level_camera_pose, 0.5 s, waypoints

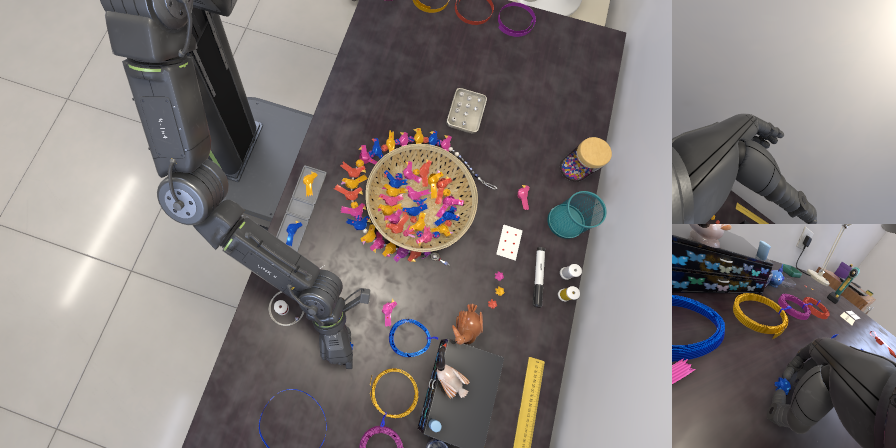R 35 1009 18, 21 98 2, 9 0 -100, 8, tips 15 24 90, 15 52 92, 6 37 58, -8 34 52, -18 33 47. L 178 431 481, 1 -12 -99, -100 -4 -1, 81, tips 13 10 103, 18 -89 104, 3 -89 105, -11 -90 102, -24 -88 86. Camera 1756, 1 96 28, 100 -1 0
R509752255521598502509500400008t500500500i500500500m500500500r500500500l500500500 L545608370501488401400496499081t500500500i500500500m500500500r500500500l500500500

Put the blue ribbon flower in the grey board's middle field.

R507743260529596504512501401005t500501499i500498499m500500501r500501500l500500499
